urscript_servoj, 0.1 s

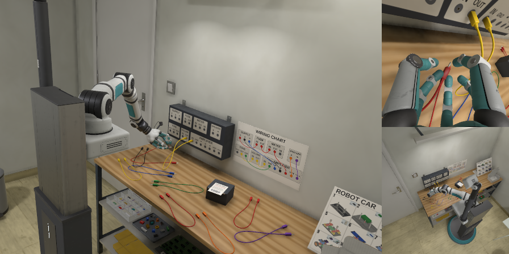R joints -38 79 64 109 -53 61, 699 262 865, 58 -50 -64, -78 -58 -24, 40, tips 0 -36 147, 35 -11 146, 22 30 147, 1 11 145, -6 -10 145. Torso joints 837. Base. Camera -544 -1134 1688, 68 65 -34, 71 -70 9
servoj([-0.6649, 1.3869, 1.1175, 1.9100, -0.9228, 1.0699])
rq_move(190)
set_thumb([0.000, -0.036, 0.147])
set_index([0.035, -0.011, 0.146])
set_middle([0.022, 0.030, 0.147])
set_ring([0.001, 0.011, 0.145])
set_little([-0.006, -0.010, 0.145])
set_torso([0.837])
set_base([0.000, 0.000, 0.0000])

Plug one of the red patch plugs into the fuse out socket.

servoj([-0.6669, 1.3765, 1.1279, 1.9121, -0.9247, 1.0704])
rq_move(214)
set_thumb([0.000, -0.037, 0.147])
set_ring([-0.002, -0.001, 0.141])
set_little([-0.002, 0.001, 0.141])
set_base([0.000, 0.000, 0.0001])
